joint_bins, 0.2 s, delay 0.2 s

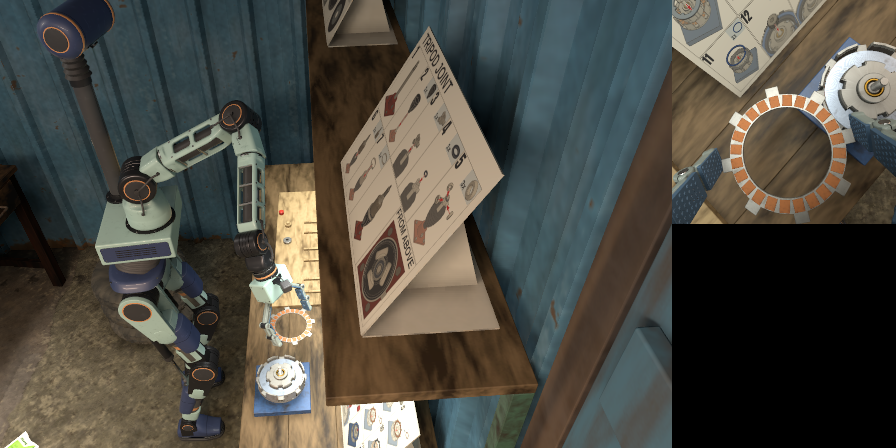R joints -2 59 -64 113 -87 -47 -73, 429 -391 929, 30 -25 -92, -63 -77 1, 133. Torso joints 421. Base. Camera 434 -1378 2135, 9 75 -65, 99 -14 -2

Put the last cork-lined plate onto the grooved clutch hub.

146 136 127 111 126 125 139 222 129 128 128 128
